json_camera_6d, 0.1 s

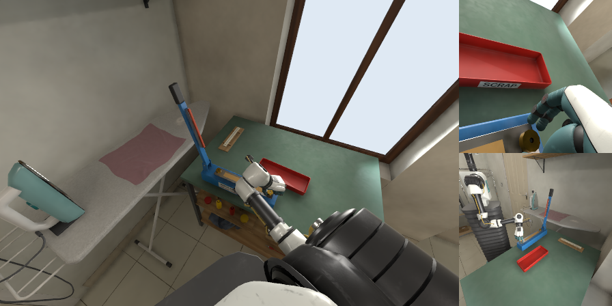R 190 176 793, 0 69 72, 95 -24 22, 36, tips 15 21 124, 24 72 125, 6 72 125, -10 40 66, -21 39 59. Base. Head -33 46. Camera 792, 0 -69 -72
{"arm": {"position": [0.190, 0.176, 0.793], "rotation": [-0.324, -0.683, 0.654, 0.946, -0.237, 0.222], "gripper": 0.036, "thumb": [0.015, 0.021, 0.124], "index": [0.024, 0.072, 0.125], "middle": [0.006, 0.072, 0.125], "ring": [-0.010, 0.040, 0.066], "little": [-0.021, 0.039, 0.059]}, "base": [0.000, 0.000, 0.000], "head": [-0.569, 0.808]}

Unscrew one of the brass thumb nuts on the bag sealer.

{"arm": {"position": [0.190, 0.178, 0.796], "rotation": [-0.324, -0.683, 0.654, 0.946, -0.237, 0.222], "gripper": 0.036, "thumb": [0.015, 0.022, 0.124], "index": [0.024, 0.071, 0.125], "middle": [0.006, 0.072, 0.125], "ring": [-0.010, 0.040, 0.066], "little": [-0.021, 0.039, 0.060]}, "base": [0.000, 0.000, 0.000], "head": [-0.569, 0.807]}
